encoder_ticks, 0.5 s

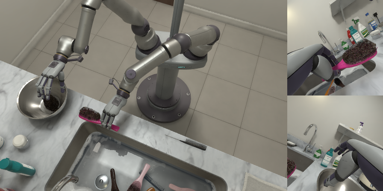R joints 27 13 109 -34 -31 17, 585 -525 460, 71 0 -70, 69 -21 70, 98, tips 17 -6 137, 28 109 138, 5 109 138, -17 109 134. L joints -43 66 49 95 -28 -98, 658 -275 361, 52 -23 -82, -79 23 -56, 18, tips 17 -35 136, 24 -68 138, 6 -69 137, -13 -69 134. Camera 982 -36 1371, -44 -7 -90, -15 99 -1
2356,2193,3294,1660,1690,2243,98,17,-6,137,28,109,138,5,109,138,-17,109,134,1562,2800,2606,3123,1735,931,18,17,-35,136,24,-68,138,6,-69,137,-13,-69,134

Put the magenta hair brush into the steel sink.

2315,2226,3395,1572,1593,2379,99,17,-7,137,28,110,138,5,109,138,-17,108,134,1562,2799,2607,3122,1735,932,3,18,-58,127,23,-56,133,5,-64,134,-13,-65,133
